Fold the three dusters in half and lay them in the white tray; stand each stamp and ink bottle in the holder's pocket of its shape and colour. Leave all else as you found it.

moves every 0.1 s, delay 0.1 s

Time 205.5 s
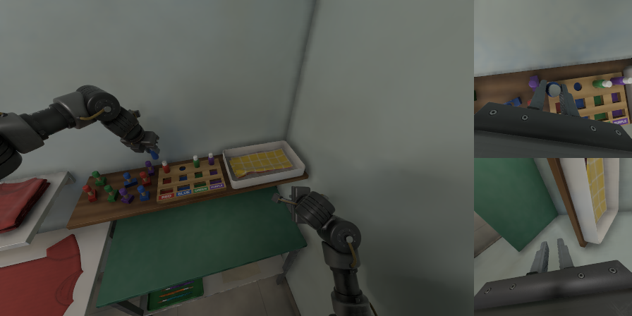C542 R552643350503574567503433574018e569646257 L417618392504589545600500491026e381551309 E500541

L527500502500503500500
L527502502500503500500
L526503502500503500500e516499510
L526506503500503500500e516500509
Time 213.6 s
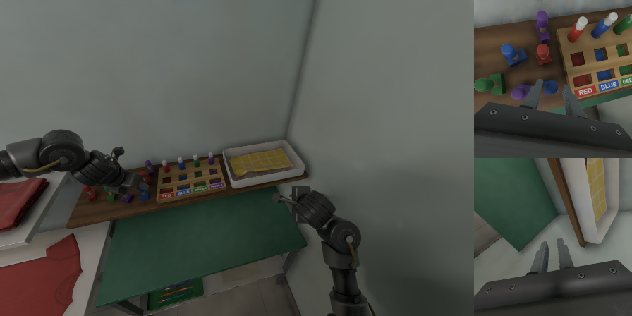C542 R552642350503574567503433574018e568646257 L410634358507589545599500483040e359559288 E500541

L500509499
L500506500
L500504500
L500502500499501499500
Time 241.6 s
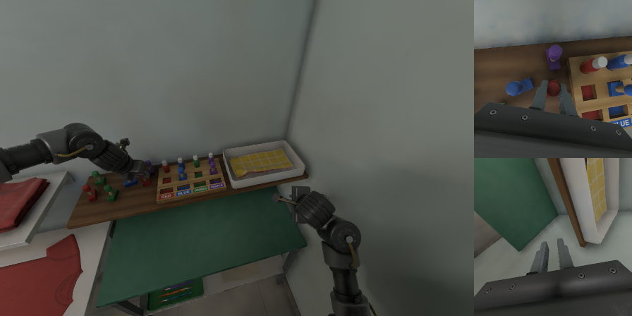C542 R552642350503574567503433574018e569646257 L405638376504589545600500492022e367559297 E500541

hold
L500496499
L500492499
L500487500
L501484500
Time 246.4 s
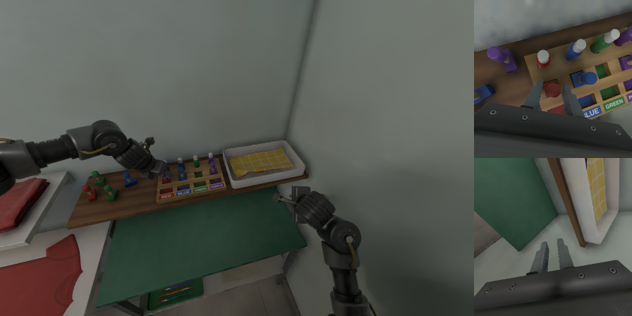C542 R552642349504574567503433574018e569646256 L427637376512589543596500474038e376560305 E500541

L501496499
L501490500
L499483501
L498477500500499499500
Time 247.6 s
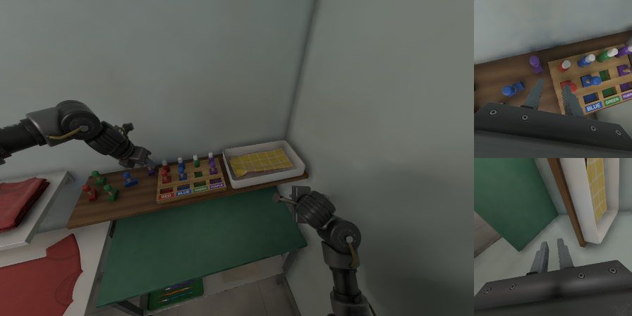C542 R552642350503574567503433574018e569646257 L412622376510589544598499479038e368552298 E500541

L472499500500497500500
L471500500
L470500500500498500500
L470500500500498500500
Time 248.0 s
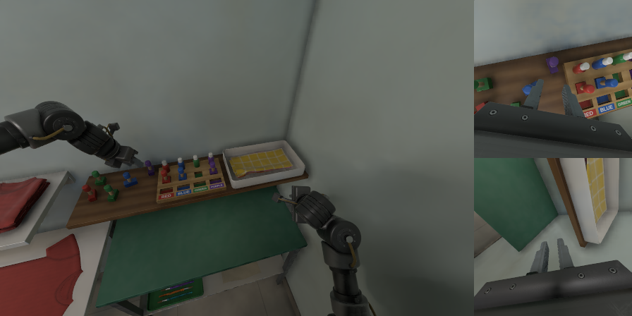C542 R552642350503574567503433574018e568646257 L400622377509589545598499482038e364552293 E500541

L471500501500498500500
L471500501500498501500e494496492
L471500500500498501500
L471499500500498500500
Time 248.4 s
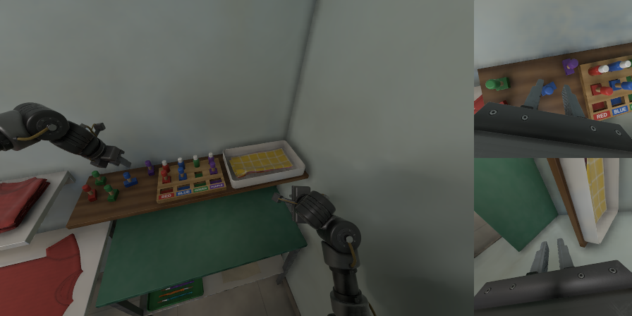C542 R552642350503574567503433574018e569646257 L388623377508589545599499485038e361552290 E500541

L470500500500497500500
L471500501
L471500500500498500500
L472500500
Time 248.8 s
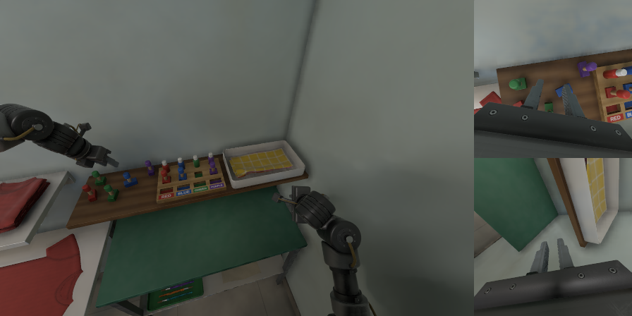C542 R552642350503574567503433574018e569646257 L376623377506589545599499488038e359552287 E500541

L473501500500498500500
L473504501
L475507501
L479509500500499500500
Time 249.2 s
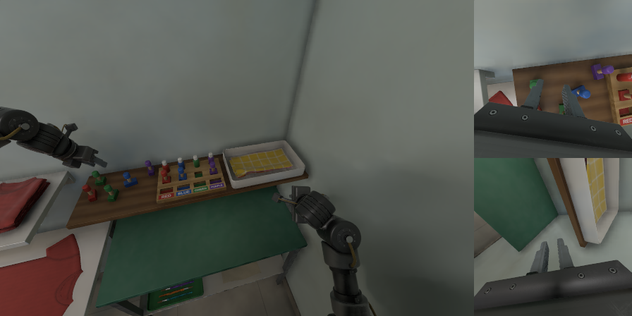C542 R552642350503574567503433574018e569646257 L364623377505589545600499490038e358553285 E500541

L484508500
L488506500500499501500
L494503500
hold
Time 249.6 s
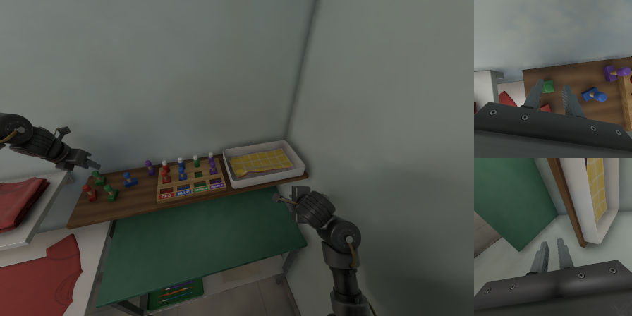C542 R552642350503574567503433574018e569646257 L357627377505589545600499491038e358554285 E500541

L500500500
hold
hold
L500502500
L500505500
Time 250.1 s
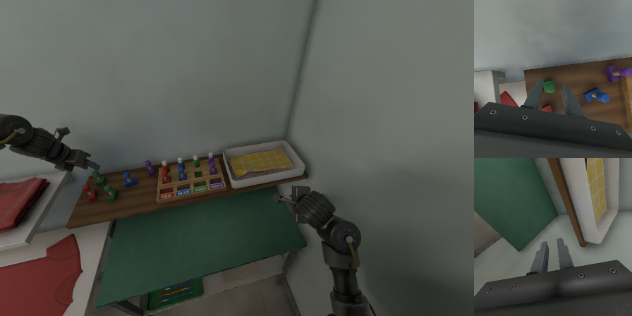C542 R552642350503574567503433574018e569646257 L356627377504589545600500492038e358555286 E500541

L500508500
L500510499
L500511499501500500500
L500511500
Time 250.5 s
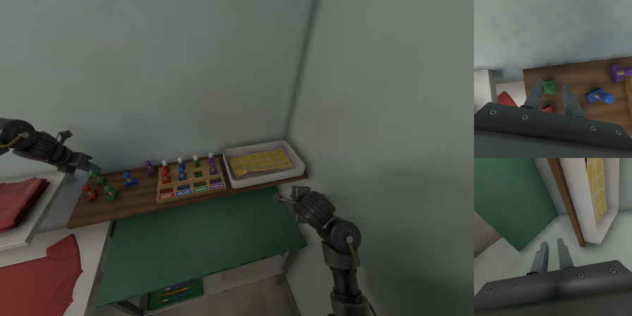C542 R552642350503574567503433574018e569646257 L356631377504589545600500492038e358556286 E500541

L499512500e501502500
L500511500
L500509500
L500508500
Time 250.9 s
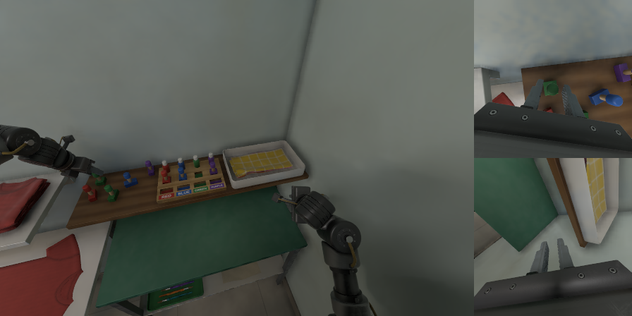C542 R552642350503574567504433574018e569646257 L356636377504589546600500492038e358558286 E500541

L500506500
L500504500
L500502499
hold
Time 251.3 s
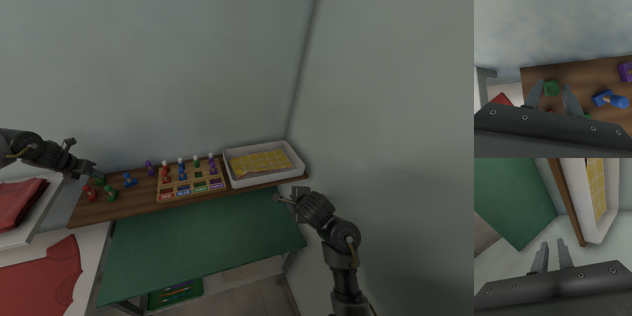C542 R552642350503574567503433574018e569646257 L356638377504589546600500492038e358559286 E500541

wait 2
L500500500500500500495
hold
L500500500500500500495
L501500500500500500495
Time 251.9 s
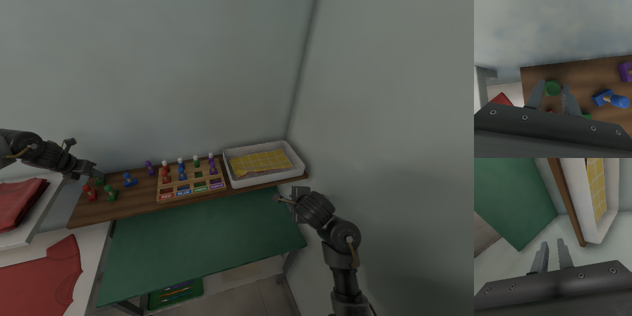C542 R552642350503574567503433574018e569646257 L356638377504589546600500492033e358559286 E500541

hold
L500499500500500500495
L500499500
L500500500500500500495
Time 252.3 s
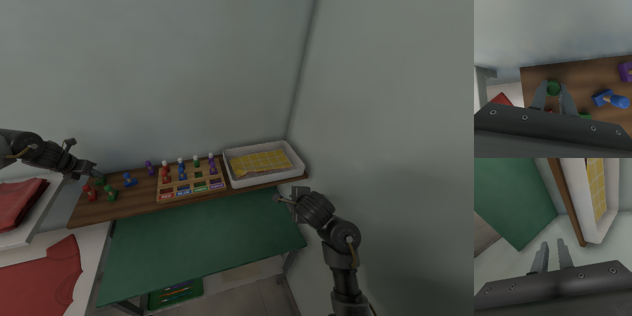C542 R552642350503574567503433574018e569646257 L356638377504589546600500492023e358559286 E500541

hold
L500500500500500500495
L500499500500500500504
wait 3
L500495499
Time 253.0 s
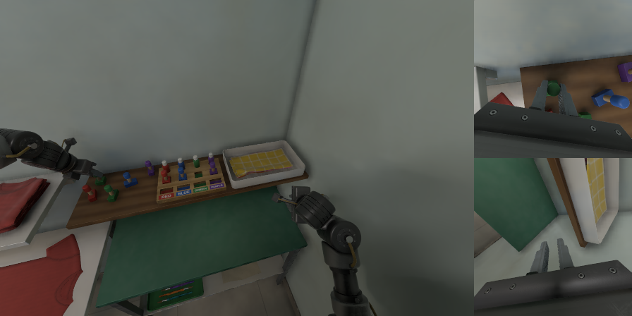C542 R552642350503574567503433574018e569646257 L356638377504589545600500492022e358559286 E500541

L500488499
L501480500
L501476500500500501500
L501473500
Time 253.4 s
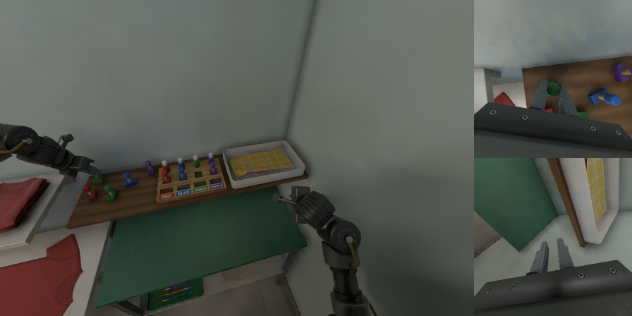C542 R552642350504574567503433574018e569646257 L356632377504589546600500492022e358557285 E500541

L502473500
L506474500
L509475500
L513480501
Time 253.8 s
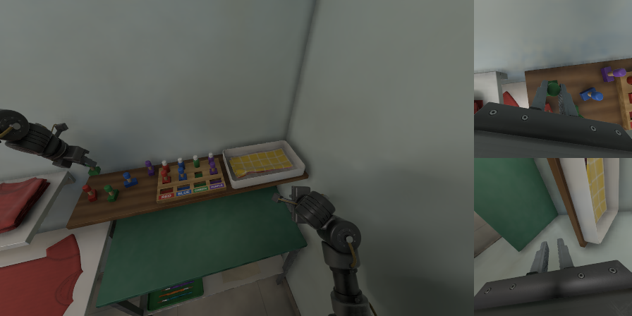C542 R552642350503574567503433574018e569646257 L358622377503589546600501492022e357553285 E500541

L517486501
L523490502
L526493502
L528495502e504495505
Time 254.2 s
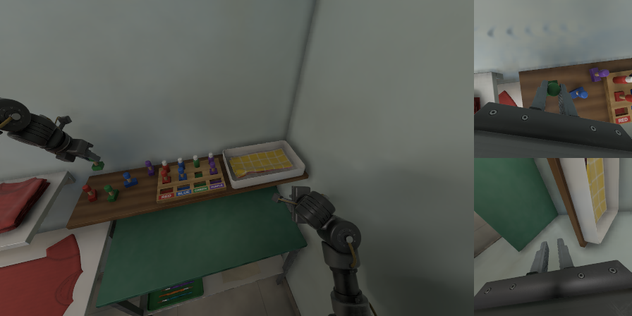C542 R552642350504574567503433574018e569646257 L365616378503589546600501492022e358550285 E500541

L528497502e504495505
L527499502
L526500502
L526500502
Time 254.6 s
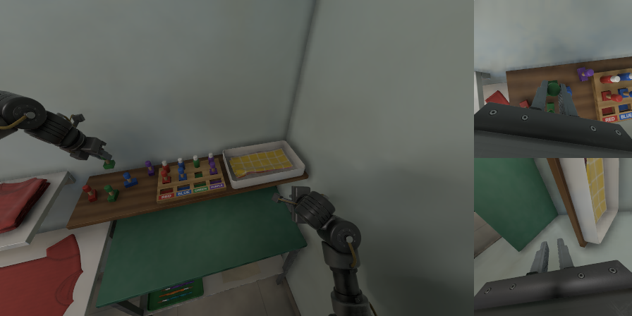C542 R552642350503574567503433574018e569646257 L376615379503589546600501492022e359549288 E500541

L526500502
L527500501
L527500501
L527499502
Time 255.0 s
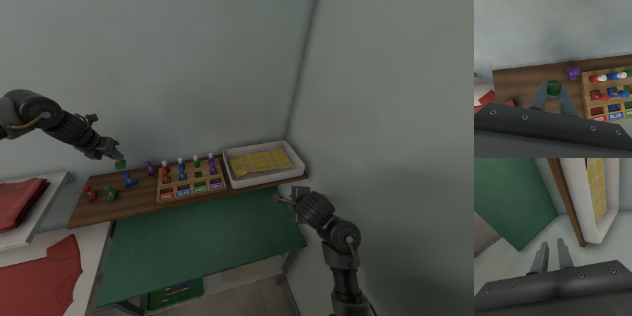C542 R552642350504574567503433574018e569646257 L387615379503589546600501492022e362549291 E500541

L527500502
L526500502
L526500502e510495510
L526499502e511495511
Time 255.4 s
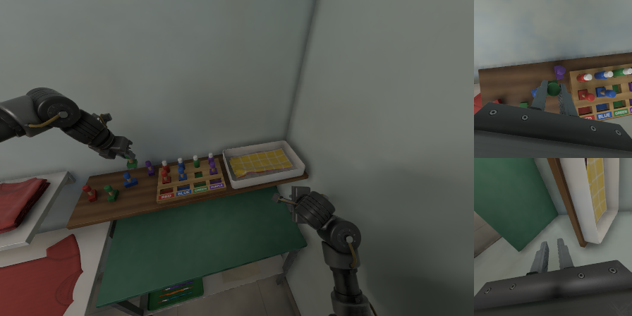C542 R552642350503574567503433574018e569646257 L398615380503589545600501492022e366549295 E500541

L527499501
L527499501
L526500502
L526500502
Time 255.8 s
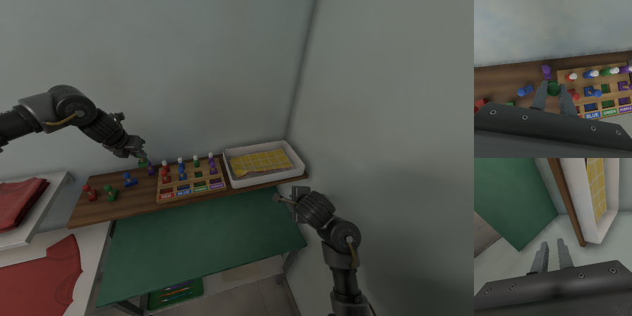C542 R552642350504574567503433574018e569646257 L409615381503589546600500492022e370547300 E500541

L526500502
L526500502
L527500502
L526500501
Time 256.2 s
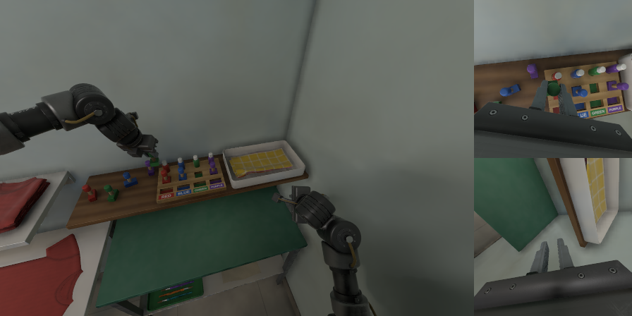C542 R552642350504574567503433574018e569646257 L420615382503589546600500492022e376548305 E500541

L526500501
L527499502e517495511
L526499502
L526499502
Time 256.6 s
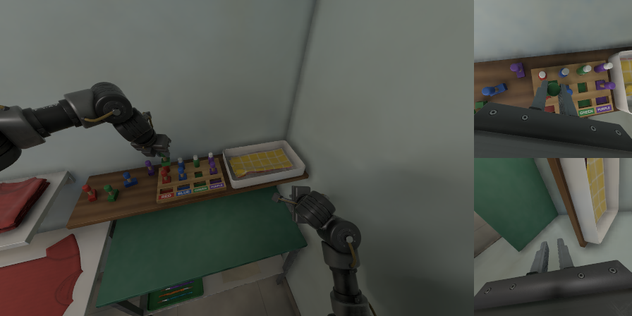C542 R552642350504574567503433574018e569646257 L431615383503589546600500492022e383547310 E500541

L526500501
L525500501500501500500
L525500502
L526501502
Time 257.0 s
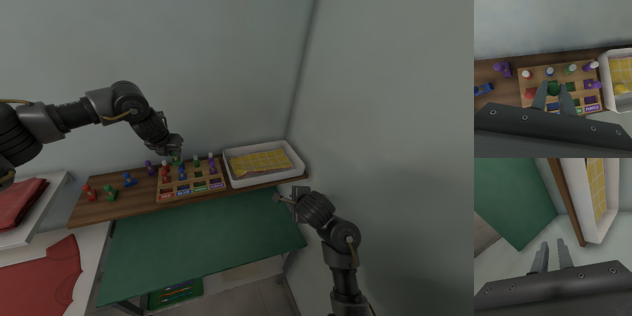C542 R552642350503574567503433574018e568646257 L441615383504589545600501491022e391546315 E500541

L528503502
L527505501
L525508501
L520512501
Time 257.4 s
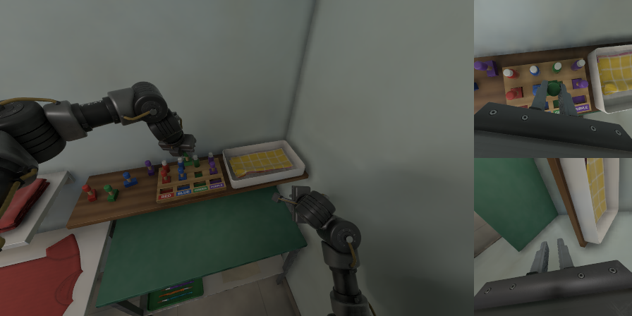C542 R552642350503574567503433574018e568646257 L452616384504589545600500491022e399547319 E500541

L516517501e513508505
L510522501e510510505
L505524500
L502522500
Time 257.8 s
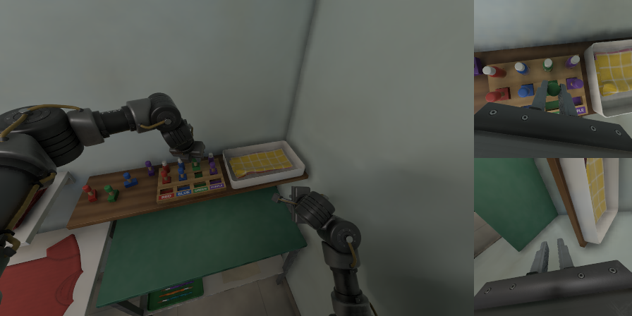C542 R552643350503574567503433574018e569646257 L458625385504589545600501491022e405551321 E500541

L500519500
L500513500
L500509499
L500504499
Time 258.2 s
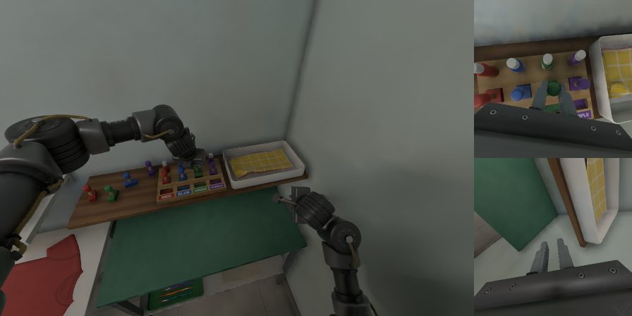C542 R552643350503574567503433574018e570646256 L459632385504589545600500491022e406557322 E500541

hold
hold
L500502500500500499500
L500504500500500498500
L500504500
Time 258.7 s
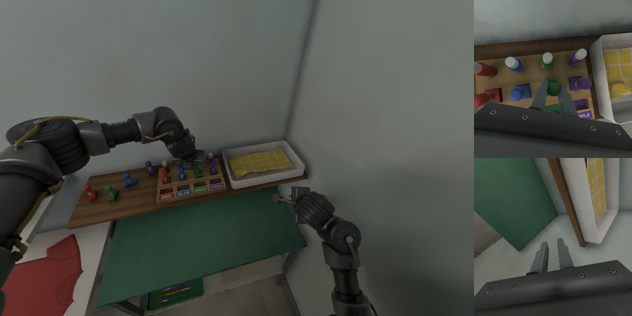C542 R552643350503574567503433574018e570646257 L459633385504589545600500491022e406558322 E500541

L500502500
L500502500
L500502500
L500503500
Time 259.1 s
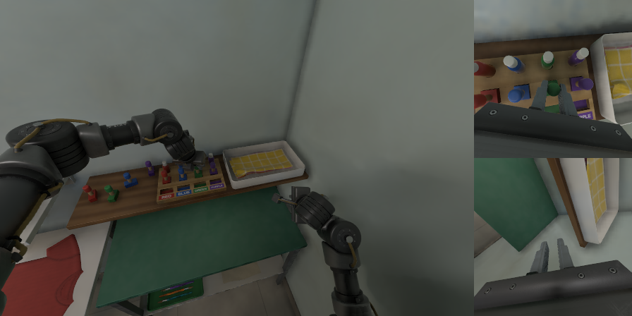C542 R552643350503574567503433574018e570646256 L459634385505589545600499491022e405559321 E500541

L500504500
L500504500
L500504500
L500504499
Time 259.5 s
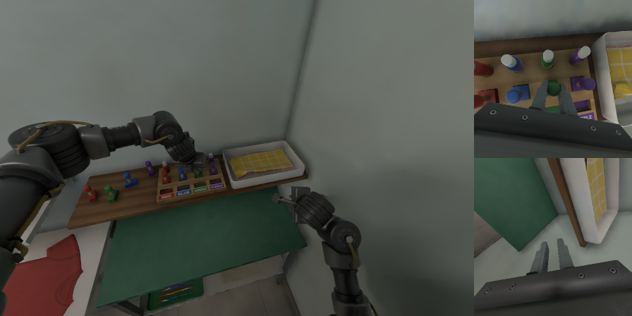C542 R552643350503574567503433574018e570646256 L459636385505589545600499491022e405560321 E500541

L500503499
L500503499
L500504500
hold
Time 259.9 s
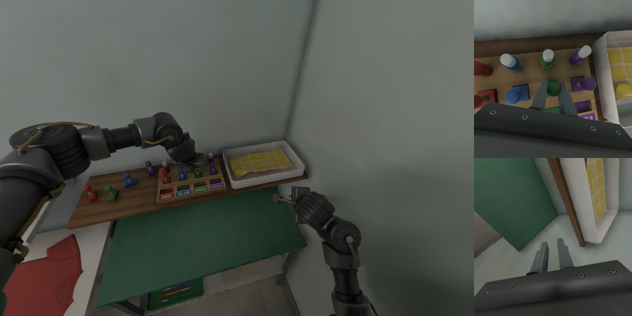C542 R552643350503574567503433574018e570646257 L459637385505589546600499491022e405560321 E500541

hold
L500504500499500500516
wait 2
L500503500
hold
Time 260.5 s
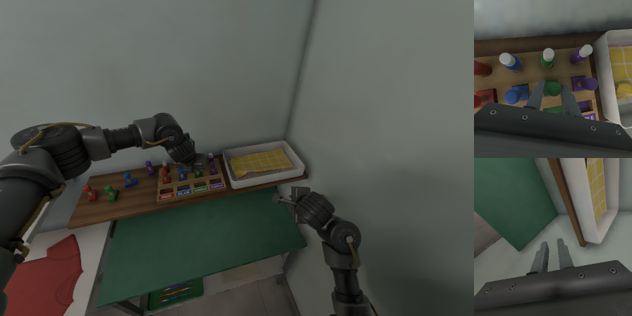C542 R552643350503574567503433574018e570646257 L459638385505589545600499491038e405561321 E500541

hold
hold
hold
L500497500
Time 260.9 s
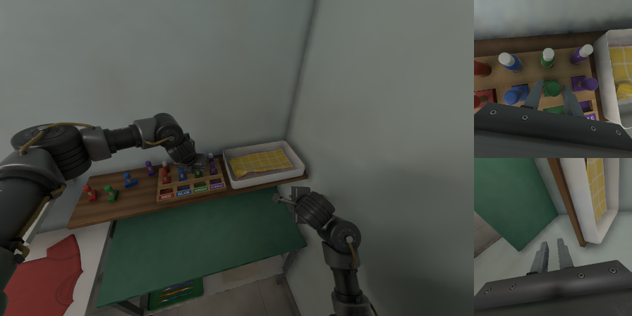C542 R552643350503574567503433574018e570646257 L459638385505589545600499491038e405561321 E500541

L500491500
L499483500
L498476499500501500500
L494474497500500501500e496481498
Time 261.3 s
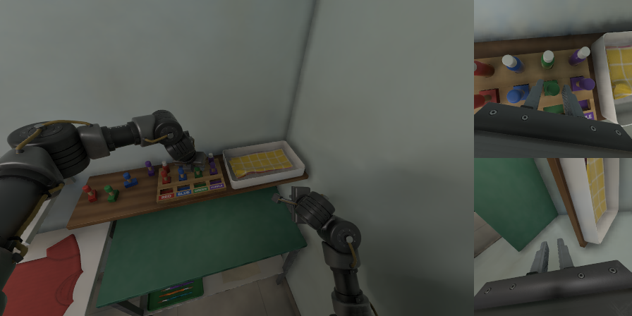C542 R552643350503574567503433574018e570646256 L458634385505589545600499491038e405559321 E500541

L486479495499498501500e491483497
Re498501500 L478484493499496501500e485487494
L473487492500493500500
L471493490500492500500
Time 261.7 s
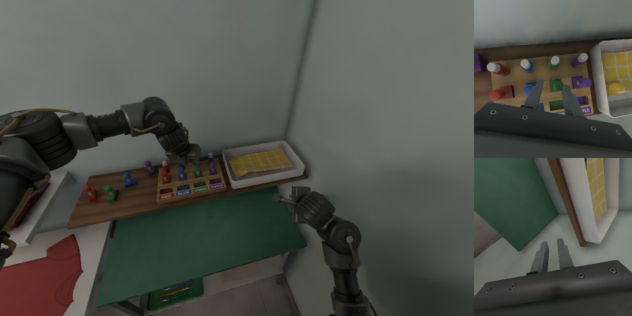C542 R552643350503574567504433574018e569646257 L453625383503589545600500493038e400552320 E500541

L472496491500493500500
L472499491500494500500
L473500491500494500500
L473500491500495500500
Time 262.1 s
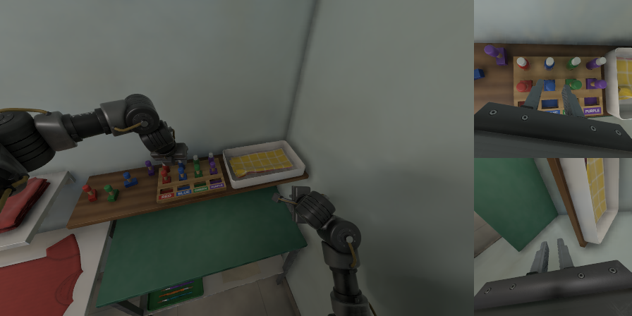C542 R552642350503574567503433574018e569646257 L442622379499589545600499503038e392551316 E500541

L472500491500495500500
L471500491500495500500
L471500490500495500500e481498488
L472500490499496500500e480496485
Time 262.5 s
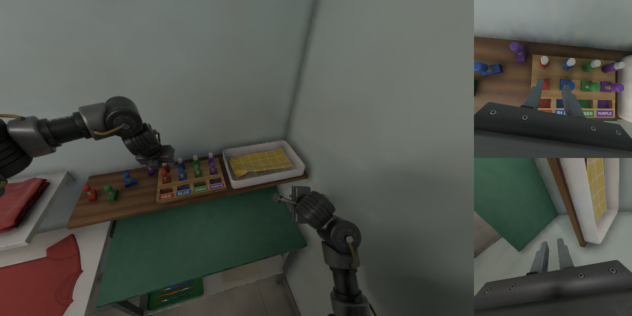C542 R552642350503574567503433574018e569646257 L430622375496589545599499511038e384551311 E500541

Re500500500 L471500490499496500500
L472500491500496500500
L472500491500496500500
L472501490500497500500
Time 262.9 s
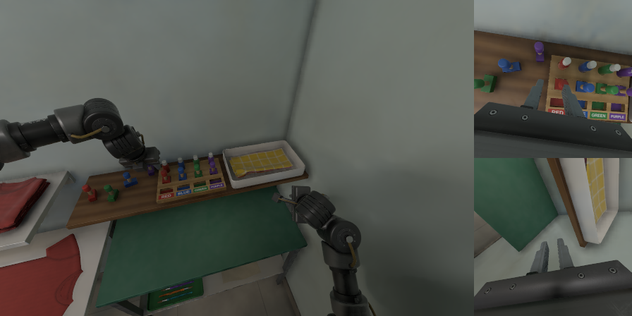C542 R552642350503574567504433574018e569646257 L418622371493589545599499517038e376550305 E500541

L471500491500496500500
L471500491500496500500
L472499491500496500500
L472500490500497501500
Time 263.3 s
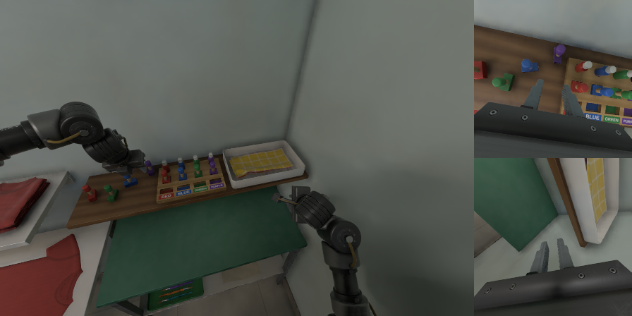C542 R552642350503574567503433574018e569646257 L406623368491589544597499522038e368551298 E500541

L472500490500497501500
L472500491500496500500
L473499491500496500500
L473501491500496500500
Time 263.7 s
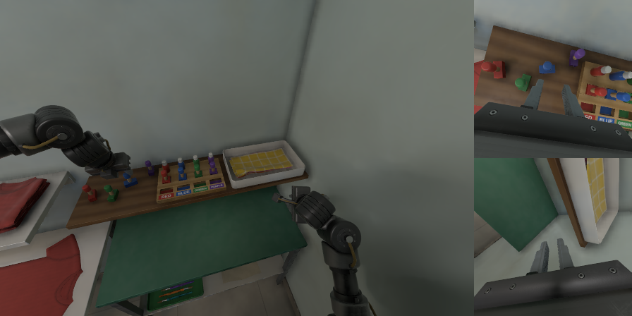C542 R552642350503574567503433574018e569646257 L394623364488589544596500527038e361552290 E500541

L474504491500496500500
L476507492500496500500e490501485
L480509494e492500487
L485508495500498500500e494501490
